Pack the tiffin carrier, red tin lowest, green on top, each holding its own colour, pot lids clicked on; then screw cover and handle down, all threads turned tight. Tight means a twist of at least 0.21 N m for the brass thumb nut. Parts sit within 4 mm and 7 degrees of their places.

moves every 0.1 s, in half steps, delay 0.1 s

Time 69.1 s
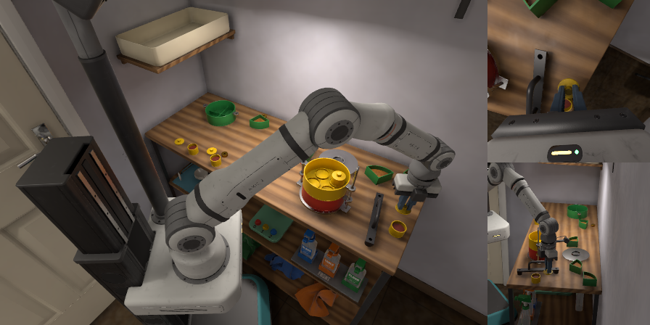C544 R611689382500600500599500483014e533582365

R481492459
R489498476
R493500486
hold
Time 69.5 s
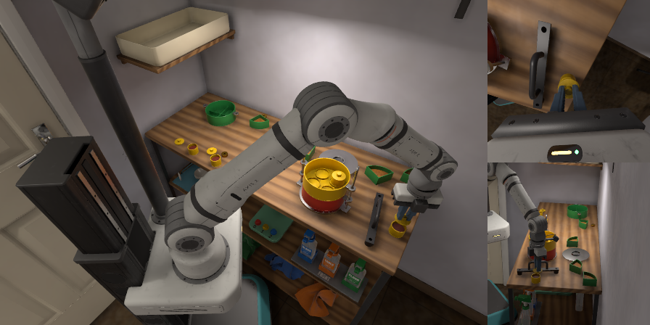C544 R606687372500600500599500483014e530576360

hold
hold
R499514497
R496526494
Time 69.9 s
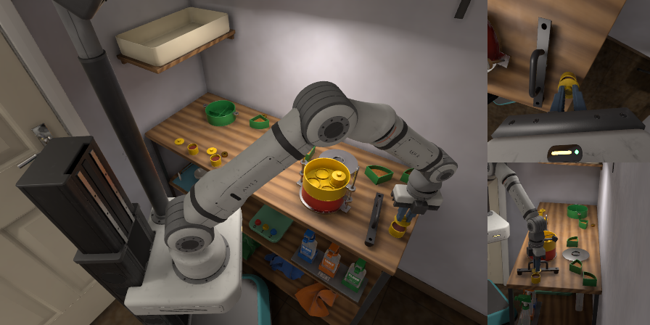C544 R606687371500600500599500483014e530576360

R496532494
R498526499
R500522500
R500520500
